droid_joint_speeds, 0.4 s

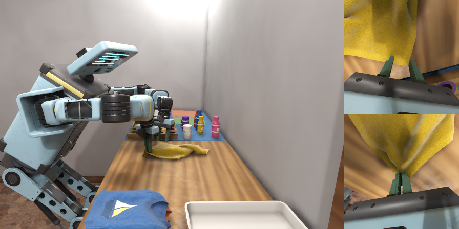R joints 134 32 -103 115 -88 76 -147, 458 -100 41, 5 5 -100, 76 -65 0, 6. L joints 124 25 -93 94 94 -84 -51, 526 76 33, -4 -8 -100, -87 49 0, 41. Torso joints 304. Base. Camera 540 -1166 455, 3 98 -22, 100 -2 2

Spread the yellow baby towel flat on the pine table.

[0.00, 0.00, 0.00, 0.00, 0.00, 0.00, 0.00, 0.93, -0.07, -0.04, -0.03, -0.06, -0.06, 0.05, -0.02, 0.63, 0.000, 0.000, 0.000, 0.000]
